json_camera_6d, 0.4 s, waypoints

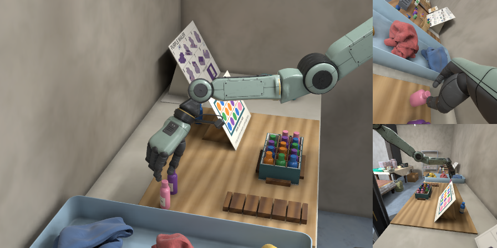R -63 144 1403, -16 85 50, -65 29 -70, 16, tips 20 32 148, 20 81 150, 8 53 89, -13 48 80. Base. Camera 908, 0 -89 -46
{"arm": {"position": [-0.063, 0.144, 1.403], "rotation": [0.741, 0.439, -0.509, -0.653, 0.291, -0.699], "gripper": 0.016, "thumb": [0.020, 0.032, 0.148], "index": [0.020, 0.081, 0.150], "middle": [0.008, 0.053, 0.089], "ring": [-0.013, 0.048, 0.080]}, "base": [0.000, 0.000, 0.000]}

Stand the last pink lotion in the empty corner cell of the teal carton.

{"arm": {"position": [-0.064, 0.170, 1.417], "rotation": [0.723, 0.448, -0.525, -0.672, 0.282, -0.685], "gripper": 0.016, "thumb": [0.019, 0.032, 0.148], "index": [0.020, 0.080, 0.150], "middle": [0.008, 0.053, 0.089], "ring": [-0.013, 0.048, 0.079]}, "base": [0.000, 0.000, 0.000]}
